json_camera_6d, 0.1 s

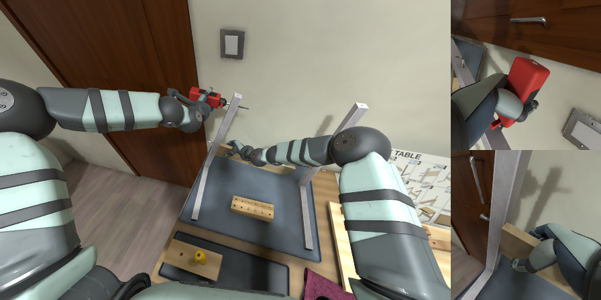R 3 6 715, -73 34 60, 13 -78 61, 40, tips 13 13 104, 18 66 105, 3 66 105, -10 66 102. L -51 -214 555, 43 -85 30, 16 -25 -95, 9, tips 17 -27 101, 19 -51 104, 4 -46 101, -10 -54 101. Base. Head 6 48. Camera 700, 0 -67 -74
{"right": {"position": [0.003, 0.006, 0.715], "rotation": [-0.675, -0.520, -0.523, 0.131, -0.782, 0.609], "gripper": 0.040, "thumb": [0.013, 0.013, 0.104], "index": [0.018, 0.066, 0.105], "middle": [0.003, 0.066, 0.105], "ring": [-0.010, 0.066, 0.102]}, "left": {"position": [-0.051, -0.214, 0.555], "rotation": [-0.891, -0.454, -0.029, 0.159, -0.251, -0.955], "gripper": 0.009, "thumb": [0.017, -0.027, 0.101], "index": [0.019, -0.051, 0.104], "middle": [0.004, -0.046, 0.101], "ring": [-0.010, -0.054, 0.101]}, "base": [0.000, 0.000, 0.000], "head": [0.097, 0.835]}

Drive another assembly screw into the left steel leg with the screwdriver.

{"right": {"position": [0.003, 0.006, 0.715], "rotation": [-0.675, -0.520, -0.524, 0.131, -0.782, 0.609], "gripper": 0.032, "thumb": [0.013, 0.018, 0.104], "index": [0.018, 0.061, 0.105], "middle": [0.003, 0.061, 0.105], "ring": [-0.010, 0.061, 0.102]}, "left": {"position": [-0.051, -0.214, 0.555], "rotation": [-0.890, -0.454, -0.028, 0.159, -0.254, -0.954], "gripper": 0.000, "thumb": [0.020, -0.062, 0.082], "index": [0.015, -0.019, 0.088], "middle": [0.004, -0.043, 0.100], "ring": [-0.009, -0.048, 0.099]}, "base": [0.000, 0.000, 0.000], "head": [0.097, 0.835]}
